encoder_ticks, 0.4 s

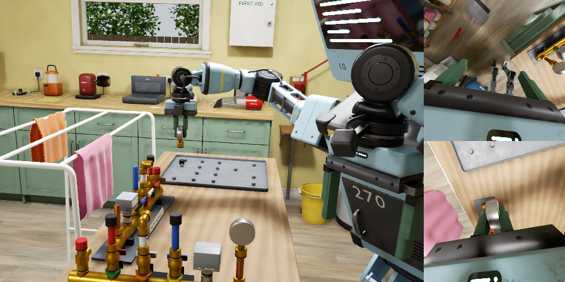R joints 52 111 -27 79 -71 92 107, 327 -700 238, 0 0 -100, -80 60 0, 20. L joints 133 39 -72 96 -74 115 -118, 487 209 323, 0 0 -100, 0 -100 0, 110. Torso joints 384. Base. Camera 904 504 556, -49 -83 -25, -87 50 4
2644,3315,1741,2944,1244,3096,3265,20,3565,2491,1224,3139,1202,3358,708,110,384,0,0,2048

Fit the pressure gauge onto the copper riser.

2383,3326,2043,2959,1275,3115,3393,9,3565,2492,1224,3139,1202,3357,708,110,384,0,0,2048
